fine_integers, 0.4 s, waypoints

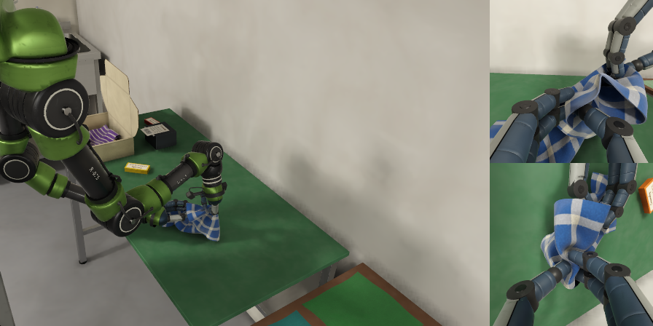R 575 -52 154, 17 37 -91, 10 91 39, 0, tips 0 -7 146, 12 5 147, -12 5 148. L 540 23 111, 99 -14 -5, -14 -99 0, 0, tips 0 4 146, 12 -5 147, -12 -3 147. Base. Camera -82 -1055 1071, 53 67 -52, 81 -57 9
57533,-5182,15396,2046,29320,5884,0,0,-653,14597,1151,460,14735,-1152,509,14793,53967,2265,11083,22071,-1630,20900,0,0,350,14551,1151,-486,14729,-1151,-327,14693,0,0,0

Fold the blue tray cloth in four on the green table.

57263,-7684,12417,2353,29229,6559,51,0,2363,12649,1151,-2013,13348,-1151,-2129,13324,54195,2914,13395,22519,-1690,20346,0,0,-2545,12561,1151,1986,13362,-1152,2067,13283,-1,8,1
